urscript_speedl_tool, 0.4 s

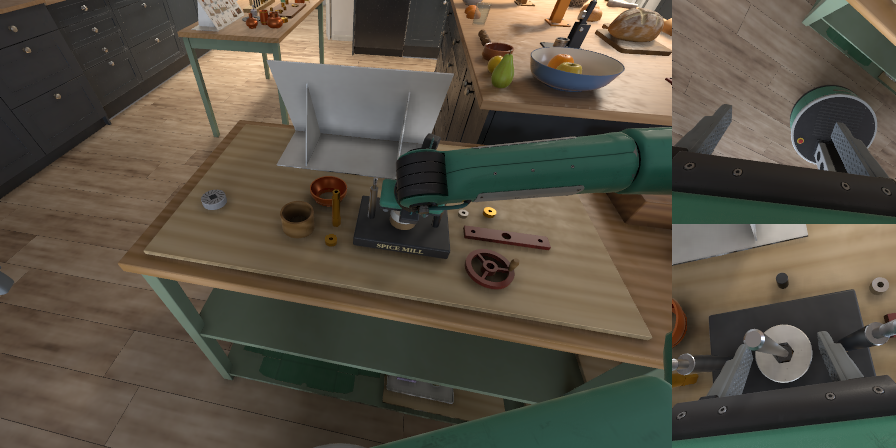R 150 451 478, 11 82 57, 98 0 -20, 72. L -489 338 205, 0 100 0, 98 0 21, 110. Base. Camera 529, 0 72 69, 100 0 0

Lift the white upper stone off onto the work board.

speedl(in_tool([0.000, -0.001, 0.001, 0.00, 0.00, 0.00]), a=5) # right
rq_move(175) # right
speedl(in_tool([0.000, 0.000, 0.000, 0.00, 0.00, 0.00]), a=5) # left
rq_move(0) # left
set_base([0.000, 0.000, 0.000])
